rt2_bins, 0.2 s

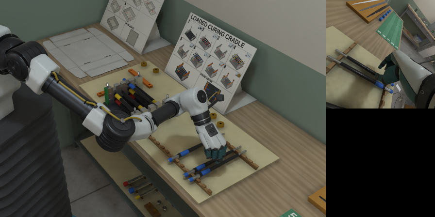R 300 -689 74, 0 0 -100, -41 -91 -1, 8, tips 15 31 124, 15 62 126, 7 44 74, -10 40 66, -22 39 59. Base. Camera -793 -1117 1138, 70 40 -59, 50 -87 0

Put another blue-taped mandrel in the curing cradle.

0 128 128 124 129 129 126 236 128 128 128 128 128 128 128 128 128 128 128 128 128 128 128 128 128 128
